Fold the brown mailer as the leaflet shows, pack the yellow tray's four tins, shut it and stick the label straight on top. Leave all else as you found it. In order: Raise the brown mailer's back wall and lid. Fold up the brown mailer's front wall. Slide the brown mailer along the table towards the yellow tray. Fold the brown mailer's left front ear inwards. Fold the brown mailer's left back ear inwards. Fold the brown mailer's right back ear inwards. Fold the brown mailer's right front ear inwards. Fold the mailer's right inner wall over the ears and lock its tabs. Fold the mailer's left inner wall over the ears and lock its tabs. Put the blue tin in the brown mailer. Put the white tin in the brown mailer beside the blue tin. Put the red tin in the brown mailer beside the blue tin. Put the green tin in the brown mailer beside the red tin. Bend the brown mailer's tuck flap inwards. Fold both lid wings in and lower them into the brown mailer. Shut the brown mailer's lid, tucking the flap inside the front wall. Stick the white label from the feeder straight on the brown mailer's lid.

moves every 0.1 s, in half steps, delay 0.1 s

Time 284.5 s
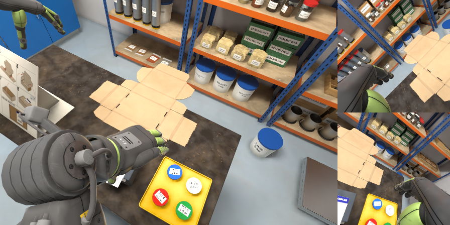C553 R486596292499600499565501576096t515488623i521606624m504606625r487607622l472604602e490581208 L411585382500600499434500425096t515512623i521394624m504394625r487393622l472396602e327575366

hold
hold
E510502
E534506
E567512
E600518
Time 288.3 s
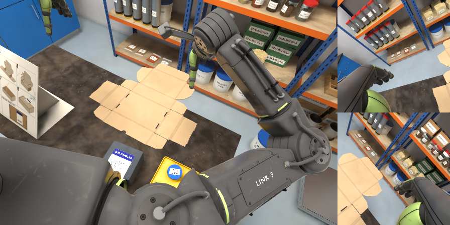C553 R527596365500600499518501598096t515488623i521606624m504606625r487607622l472604602e571581294 L416585404500600499481500402096t515512623i521394624m504394625r487393622l472396602e351575348

hold
hold
hold
hold
hold
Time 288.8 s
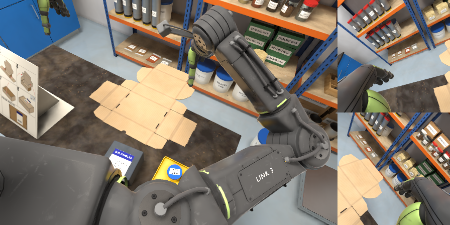C553 R526595366500600499517501599096t515488623i521606624m504606625r487607622l472604602e572581296 L415585404501600500482500402096t515512623i521394624m504394625r487393622l472396602e352574348

L501498498
hold
hold
hold
E496500
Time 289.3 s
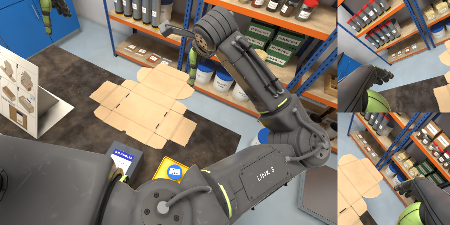C553 R526596366500600499517501599096t515488623i521606624m504606625r487607622l472604602e572581296 L415585404500600500482500402096t515512623i521394624m504394625r487393622l472396602e352574348

E479501
E450502
E416503
E386503
E364504
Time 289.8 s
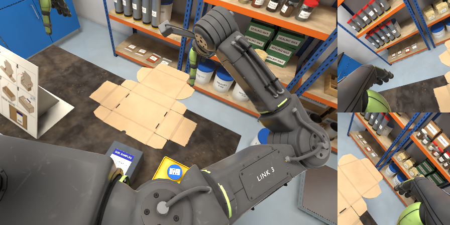C553 R526596366500600499517501599096t515488623i521606624m504606625r487607622l472604602e572581296 L415585404500600500482500402096t515512623i521394624m504394625r487393622l472396602e352574348

E355504
E358504
E375503
E402503
E438502
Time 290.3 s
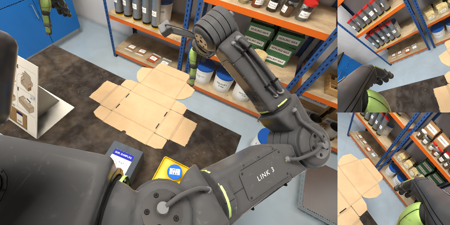C553 R526596366500600499517501599096t515488623i521606624m504606625r487607622l472604602e572581296 L415585404500600500482500402096t515512623i521394624m504394625r487393622l472396602e352574348

hold
hold
hold
hold
hold
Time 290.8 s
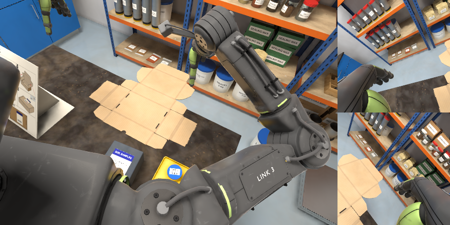C553 R526596366500600499517501599096t515488623i521606624m504606625r487607622l472604602e572581296 L415585404500600500482500402096t515512623i521394624m504394625r487393622l472396602e352574348

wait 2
Lm500504500
Li498500500m500524497r500516501l500505502
Li496500500m501551480r500543492l502529507
Li495500500m502556456r502563465l506558492
Lm502536456r503550448l507559464
Li498500500m501514472r502524456l505535455
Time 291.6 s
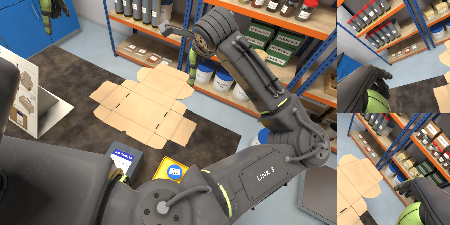C553 R526596366500600499517501599096t515488623i521606624m504606625r487607622l472604602e572581296 L415585404500600500482500402072t515512623i516395624m506454587r489456591l477452596e352574348

Ll501508466
Lm500501495l500499486
Lr500500498
Ri499500500m500496500 Lr500500498l501501497
Ri497500500m500476497r500484501l500495502 Ll500500498
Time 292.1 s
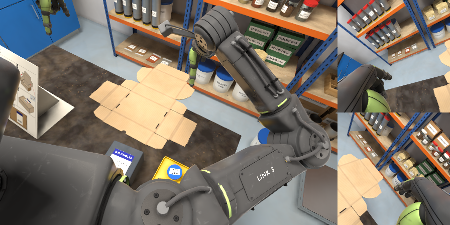C553 R526596366500600499517501599096t515488623i521606624m504606625r487607622l472604602e572581296 L415585404500600500482500402072t515512623i516395624m506456575r490461569l479461561e352574348

Ri496500500m501449480r500456492l502471507 Lr500500498
Ri495500500m502444456r502437465l506442492 Lr500499499
Rm502464456r503451448l507441464 Lr500499499
Rm501486472r503477456l505465455
Rl501491468
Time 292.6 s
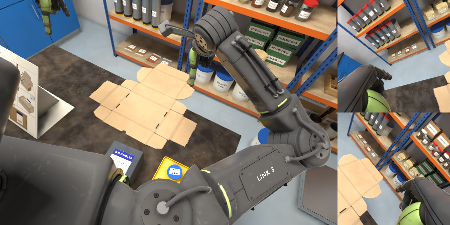C553 R526596366500600499517501599072t515488623i515605624m506545582r490540581l479540584e572581296 L415585404500600500482500402072t515512623i516395624m506456575r490460566l478461560e352574348

Rm500499495r500500495l500500488
Rr500500496l501500494
hold
R499500498r500500498l500501497 L501500497
R508526507502504512500r500500499 L521518489501510502500
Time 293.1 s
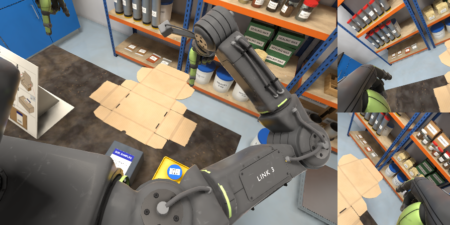C553 R526596366500600499517501599072t515488623i515605624m506544575r490540567l479539561e572581296 L415585404500600500482500402072t515512623i516395624m506456575r490460566l478461560e352574348

R522564520504510529500 L552542475504524503500
R533590528507512539500 L572558465505532504500
R533596528508512541500 L578562464505532504500
R531594529508514541500 L576562465503532505500
R528594528508514541500 L572562465502532504500
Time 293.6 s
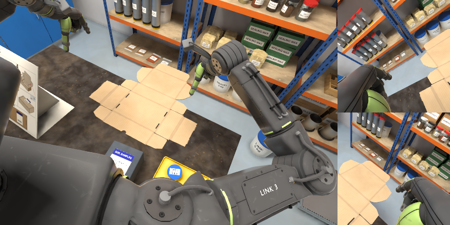C553 R531615373471596504526503597072t515488623i515605624m506544575r490540566l479539560e576590285 L431598398497600503460502408072t515512623i516395624m506456575r490460566l478461560e355581350

R528596528508514541500 L570562466504534503500
R528596528509514543500e499530476 L570562466504534503500
R526596529509514543500e494534488 L572562465504532503500e533528512
R526596529508514541500 L572562465505532504500e535524511
R527598531507512539500 L572562465505534504500
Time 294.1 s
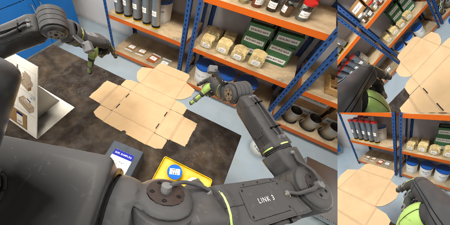C553 R538641382438577516535509593072t515488623i515605624m506544575r490540566l479539560e576599277 L451615388495600507434502425072t515512623i516395624m506456575r490460566l478461560e363589353

R529598534506512537500 L572562465504534503500
R527592538504510525500 L570562466504532503500
R524582542 L570562466504532503500
R514552531 L570560466504532503500
R505520513 L572562465504532503500
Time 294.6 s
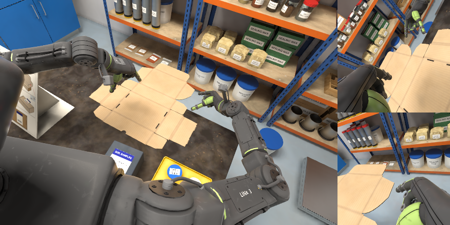C553 R545664392424560523540515591072t515488623i515605624m506544575r490540566l479539560e567616283 L470633380494599512414501449072t515512623i516395624m506456575r490460566l478461560e375597355

L572562465504532503500
L569560464505532504500
R496496497 L548542475504524503500
L519516488
L499500498
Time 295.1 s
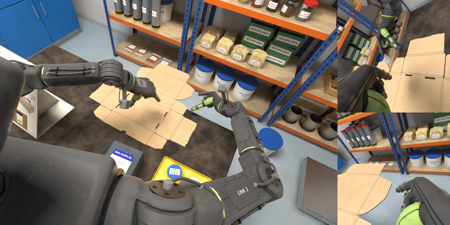C553 R546666393424561524540514591072t515488623i515605624m506544575r490540566l479539560e565618286 L487647372495598516404499472072t515512623i516395624m506456575r490460566l478461560e390605355

hold
hold
hold
hold
R498494496 L496496497
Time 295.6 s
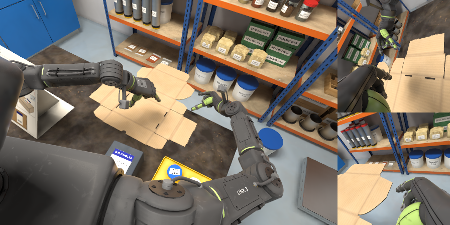C553 R546665393424561524540514591072t515488623i515605624m506544575r490540566l479539560e565618286 L487647372495599516404500472072t515512623i516395624m506456575r490460566l478461560e390605355

hold
L496496497
hold
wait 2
Le506526490
Le513556477
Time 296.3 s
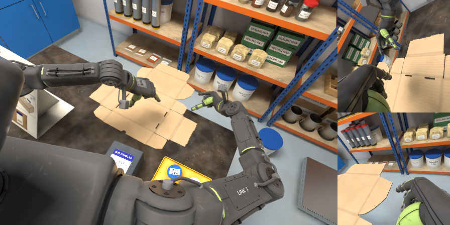C553 R546665393424561524540514591072t515488623i515605624m506544575r490540566l479539560e566617285 L487646372495599516404500472072t515512623i516395624m506456575r490460566l478461560e389605355

L498500496e520568469
Le524568465
Le528564463
Le533560460
L498498496e538556455
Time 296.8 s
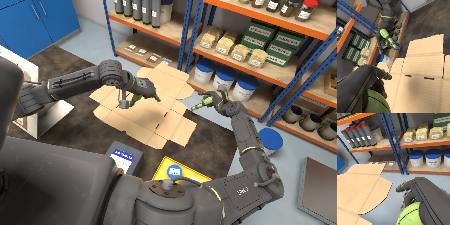C553 R546665393424561524540514591072t515488623i515605624m506544575r490540566l479539560e566617285 L487646372495599516404500472072t515512623i516395624m506456575r490460566l478461560e394621347

Le537548458
hold
hold
hold
L497498499
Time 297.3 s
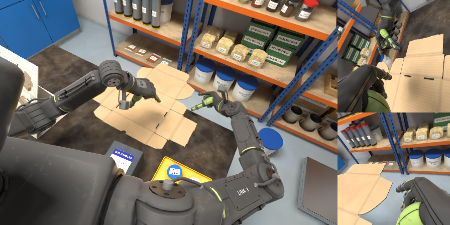C553 R546665393424561524540514591072t515488623i515605624m506544575r490540566l479539560e566617285 L487646372495599516404500472072t515512623i516395624m506456575r490460566l478461560e400631339

hold
hold
L488528504
L478558509
L474572511
L477570512
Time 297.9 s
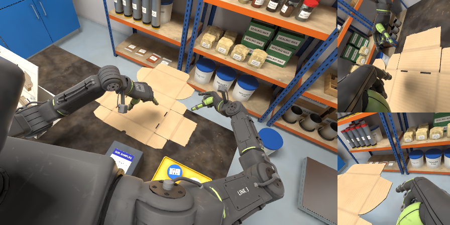C553 R546665393424561524540514591072t515488623i515605624m506544575r490540566l479539560e566617285 L484654373495598517404500472072t515512623i516395624m506456575r490460566l478461560e397633337

L480564508
L483556507
L490542503
L494532501
L497516499
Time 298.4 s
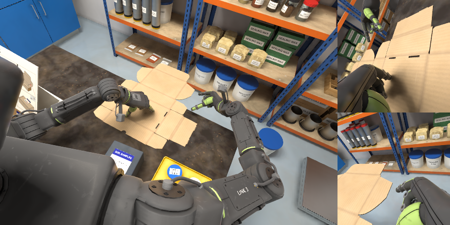C553 R546665393424561524540514591072t515488623i515605624m506544575r490540566l479539560e566617285 L481670376496598517404501472073t515513623i515394624m506456575r490460566l478461560e392638332

hold
L495508498498500501500
hold
Lt501498501
hold
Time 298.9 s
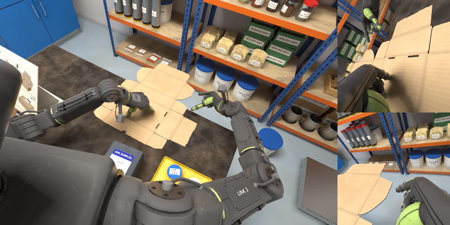C553 R546665393424561524540514591072t515488623i515605624m506544575r490540566l479539560e565618286 L481670376496599517404501472073t514513623i515394624m506456575r490460566l478461560e392638332

R496500500
R494516505
R488530511501502502500 Lt502498501
R480528513
R476520515 Li501500500
R473510514
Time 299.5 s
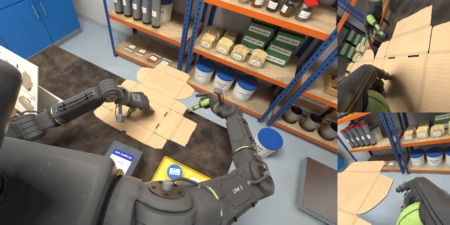C553 R543671395424560525540514590072t515488623i515605624m506544575r490540566l479539560e562621288 L481670376496599517404501472072t515513623i515394624m506456575r490460566l478461560e392638332

R469504514
R470500516
R472492515
R481470510506496503500
R488450502512492510500 Lt502497501
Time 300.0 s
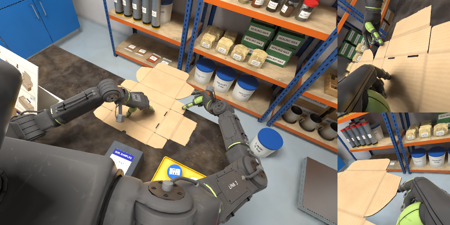C553 R536670400423559525540513591072t515488623i514606623m506544575r490540566l479539560e560622292 L481670376496598517404501472073t515513623i514394623m506456575r490460566l478461560e392638332

R485450490516486517500 L496508497i502501501
R479458482517482520500i502499501
R475476475519474519500 Lt501496501
R474490473519466515500i503496502 Li503501500
R474500475517460511500i503495502 Lt500495501
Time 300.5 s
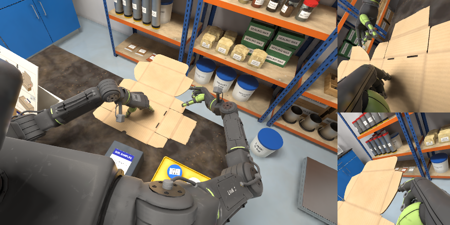C553 R532661396412544519524505597073t515488623i514608623m506544575r490540566l479539560e558626290 L481670376496598517404501472073t516514622i514395624m506456575r490460566l478461560e392638332

R473502478514456506500 Lt500495502i503500500
R465502476512458501500 Li503499500
R458500472510462497500 Lt499494502
R458492463509476491500i503496502e511496490 Lt499493502i503497499
R460478458509488486500e532500449 L497510495t498493502i503496499
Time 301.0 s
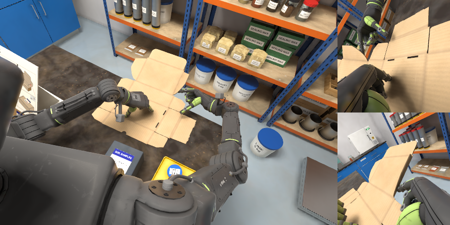C553 R525662389409541494490494599073t515488623i513607623m506544575r490540566l479539560e551627299 L481670376496598517404501471072t517514623i515398625m506456575r490460566l478461560e392638332

R461470451507492487500 Lt498493502i503495498
R462468450503492492500i505492503 Li504494498
R462474450497494495500i505492503 Li504494498
R461480448492494497500i506491503 Lt499493502
R461488446486494498500i505491503 Lt499492502i504493498
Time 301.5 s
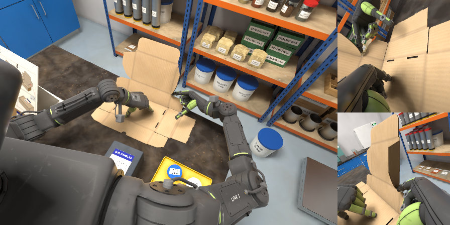C553 R517654375413549492487493599073t515488623i515607623m506544575r490540566l479539560e562625281 L480670376496598517404501471071t515513623i515397625m506456575r490460566l478461560e392638332

R458494445480494497500 Li504493498
R458504445478496496500 Li504493498
R465510455480496497500i502494502
R489502492498496501500i502494502 L500508496498502501500i502498499
R512492528515496503500 Li501499500
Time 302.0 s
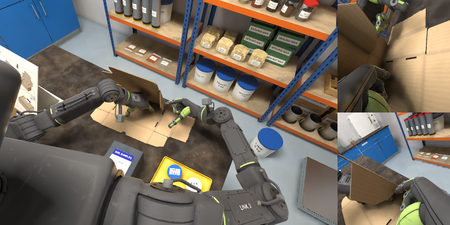C553 R511654365414549485486505599069t515488623i516599625m506544575r490540566l479539560e566622275 L480670376496598517404501472074t513513623i517391623m506456575r490460566l478461560e392638332

R527492542520496503500i502495501e483514532 Lt502492502i501500500
R536500542517500502500
R543506534512506501500i500498500 Li501501500
R550508523508510498500 Lt503492502i501502501
R558504508505516493500i498506499 Lt503493502i501503501
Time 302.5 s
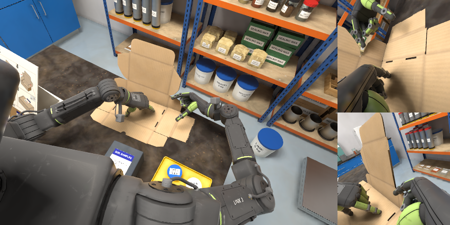C553 R522654376413550495489491599067t515488623i518595626m506544575r490540566l479539560e562625281 L480670376495599517404500472074t513513622i516391622m506456575r490460566l478461560e392638332

R564500494501520488500i498509498 L499504498t503494502i501504502
R570490486500526482500i498509498 L499488498t504495501
R570480486501530477500 L498470496i500504502
R556466491504532469500 L498456496t502499500
R537462497506532468500e542428460 L497454499t499504500i499500500
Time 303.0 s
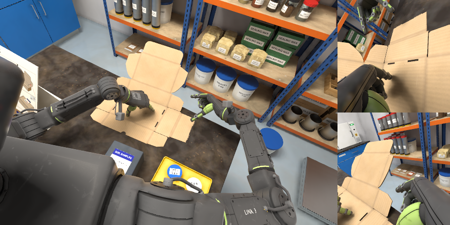C553 R539653374423562513509491599072t515488623i515605624m506544575r490540566l479539560e568619271 L481666376495599516404500472067t517508624i516395624m506456575r490460566l478461560e392637333

R514472502505520479500 L497472499
R503488501 Lt498503500
hold
hold
hold
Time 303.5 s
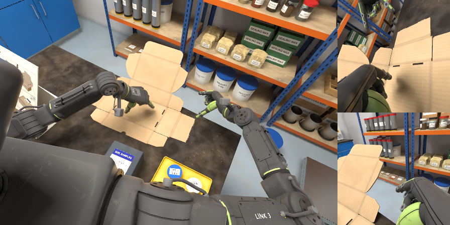C553 R543649375433571523519486597072t515488623i515605624m506544575r490540566l479539560e574609266 L481662376495599516404500472072t515512623i516394624m506456575r490460566l478461560e393636335

hold
R495496498
R495498498
L497498499
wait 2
Rt501500500i500501500
Rt520508502i501507497m500500507r500500502
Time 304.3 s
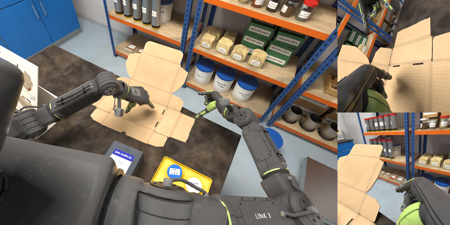C553 R542649375433571523519486597072t515488623i515605624m506544575r490540566l479539560e574609266 L481662376495599516404500472072t515512623i516394624m506456575r490460566l478461560e393636335

Rt548540496i504517492m499512533r499500517l501498506
Rt559571479i509532480m497556550r496528548l496510532
Rt537591459i509531478m498600526r493580546l485546543
Rt496583454i507520483m500598494r493599516l477578522
Rl484573495
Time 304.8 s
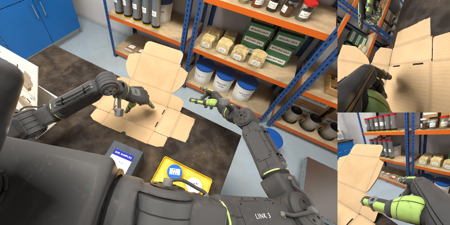C553 R542649375433571523519487597045t581566596i524637605m503616625r485587622l470561601e574609266 L481662376495599516404500472072t515512623i516394624m506456575r490460566l478461560e393636335

Rt482522488i501501498l491538486
Rt492502501i497489509m500494505r500505496l500508494
Rt495485510i491461523m499453522r501478512l501492506
Rt488471513i492430522m500407506r504427510l509456514
Rt477459507i495431512m502405466r507406475l517427491
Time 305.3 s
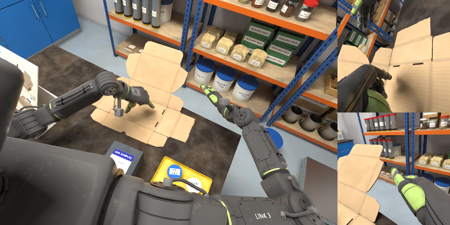C553 R542649375433571523519486597010t556594583i519615620m504625622r483626612l459612594e574609266 L481662376495599516404500472072t515512623i516394624m506456575r490460566l478461560e393636335

Rt470457496i499448500m502439449r506429450l517434466
Ri501473496r504470457l516466457
Rt485482495i500490497r501496482l507494476
Rt494495498i501495499r500500494l500500492
R490496494499500498500t498498499i499500500r500501495l500500497 L493498495501496497500t500491502i499506502
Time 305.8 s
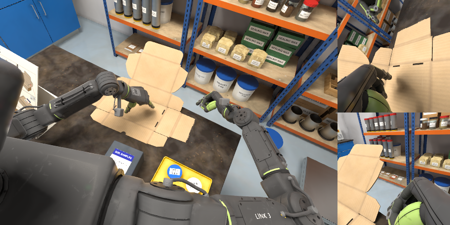C553 R542649375433571523519487597000t525547582i517550625m506544575r490539571l478539563e574609266 L481662376495599516404500472072t515512623i516394624m506456575r490460566l478461560e393636335

R459490483491502491500t498498499i500497499 L473498478502482487500t500487502i499511502
R429486472483502484500i500499500 L451498462504466478500t500486501i499512501e448548435
R409486477482502482500t498499499 L439498453506458472500i500511498
R405494491480504483500 L440500450505454470500i500510492
R403506512481504485500 L441502452505454470500i501513484
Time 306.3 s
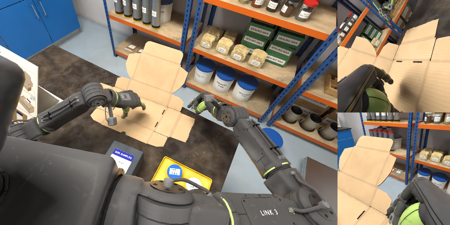C553 R530648370440579516519495598000t521544581i517548625m506544574r490540566l478539560e576602267 L473661369506598519413514453051t515498626i515408625m506456575r490460566l478461560e383644323

R405510529484504486500 L444502453506456472500t500501497i501510484
R403512535486502487500 L449508459505460475500t500496494i500503492
R403512535486502487500 L457518466505466479500t500490486i500501496
R413508541486502487500 L473532478503480489500t501489485i500499500
R428504551489502488500 L488542490t501489496i501507497m500500498r500500499l501500499
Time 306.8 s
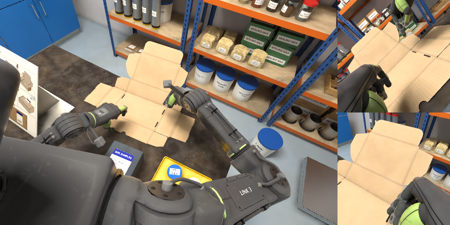C553 R503652378452588503522508597000t521544581i517548625m506544574r490540566l478539560e562618292 L458664358521593528445535424035t516489616i516421608m506456575r490460566l478461560e371654290

R450498569 L497532499t499505504i500501499m500500499r501500500l501500500
R470492586 L500512500500500500500t500501498r501500500
R483486592500500500500 Lt499498497i500502500r500500499
R487484595 Lt500490495i501509498m500500497r499500497l500500498
R489482596 Lt500487497i502512496
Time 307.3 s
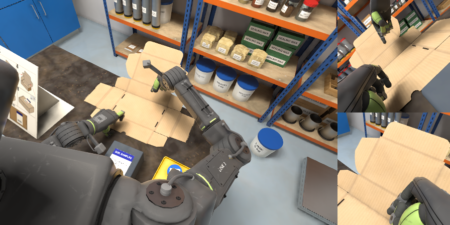C553 R493651399456590500523512597000t521544581i517548625m506544574r490540566l478539560e547617313 L458670358521593529446536424028t516483611i516425607m506457574r490460566l479461559e371654288

R490484593 Lt500502496i499496501m500500501r500500501l500500501
R503490571 Ll500500502
R519498544 Lt500509498
R528502533502502499500
R529502530 Li500499500
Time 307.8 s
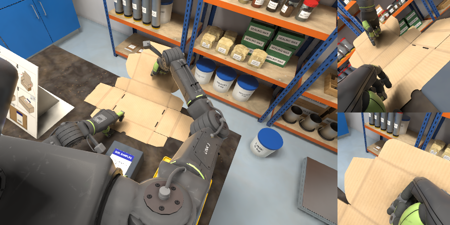C553 R493649418456590500523511597000t521544580i517548625m506544574r490540566l478539560e537612323 L458670358521593529446536424027t516482607i516424608m506457574r490460566l479461560e370654288

R529502530
R526502532
R526502532
R524502528
R518500518
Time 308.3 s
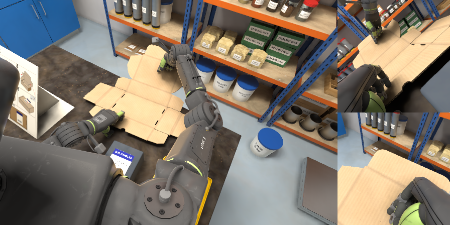C553 R501650427456590500523511597000t521544581i517548625m506544574r490540566l478539560e531608328 L458670358521593529446536424029t516484607i516423608m506456574r490460566l479461560e370654288

hold
hold
hold
hold
hold
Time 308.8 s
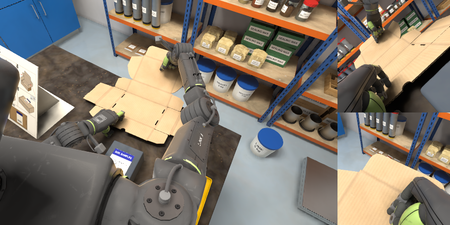C553 R503651429456590501524511597000t521544581i517548625m506544574r490540566l478539560e529606329 L458670358521593529446536424029t516484607i516423608m506456574r490460566l479461560e370654288

R499498498
R501498497
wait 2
R499498498
hold
L502498504
L508498516
L512498528
L511498530
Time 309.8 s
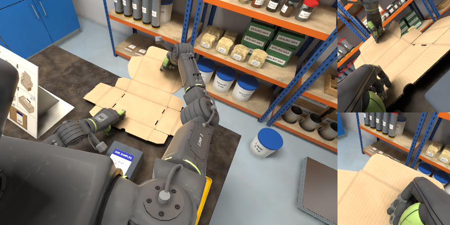C553 R503651429456590501524511597000t521544580i517548625m506544574r490540566l478539560e529606329 L459670361521593529446536424029t516484607i516423608m506456574r490460566l479461560e372654291

R488498486 L509498522
R463500459e533522476 L506498511
R447506433
R445512420
R451518415 L499496498
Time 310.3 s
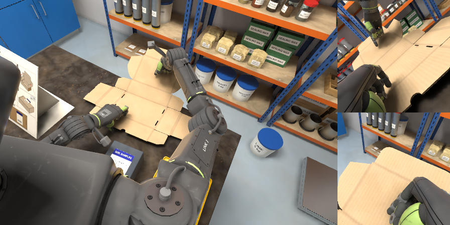C553 R495652420456590501524510597000t521544580i517548625m506544574r490540566l478539560e535611325 L461670364521593529446536424029t516484607i516423608m506456574r490460566l479461560e374654294

R458528407
R462534402
R464534401
R468536408e524530451
R475540427
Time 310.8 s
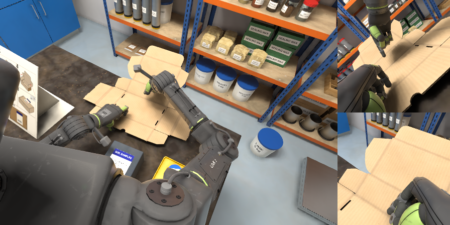C553 R484662392456590501524511597000t521544580i517548625m506544574r490540566l478539560e546624308 L461670364521593529446536424029t516484607i516423608m506456574r490460566l479461560e374654294

R483546455
R492550480
R497542495 L500496500498500501500
R498526496 L502488504493500504500
L505476509490500507500
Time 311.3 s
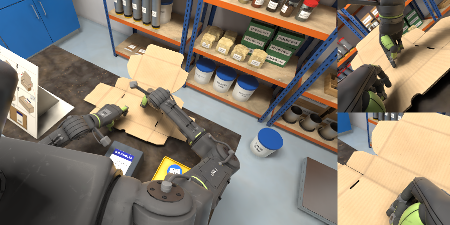C553 R482670387456590502524510597000t521544580i518544623m506544574r490540566l478539560e546628303 L461669365520594527446533423030t516485608i516423608m506456574r490460566l479461560e375654295

Ri499505502 L507466517492500506500
Ri499506502 L510462524492500506500t499498499
Ri499507502 L515462533491500505500
R498524492 L518468543491500505500t499496498
L521476550492500506500t499496498e532480565
